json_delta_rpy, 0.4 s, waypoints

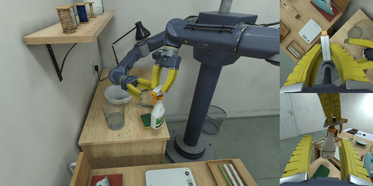R 621 194 228, -43 90 0, 90 43 0, 83. L 606 277 284, 37 22 -90, 52 -86 0, 21. Camera 884 729 625, -31 -77 -56, -92 39 -2

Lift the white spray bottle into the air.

{"right": {"position": {"x": 0.5, "y": -0.3, "z": 0.0}}, "left": {"position": {"x": -23.1, "y": -18.5, "z": 0.0}, "rotation": {"roll": -0.5, "pitch": 0.1, "yaw": -5.8}, "grip": 0.03}}
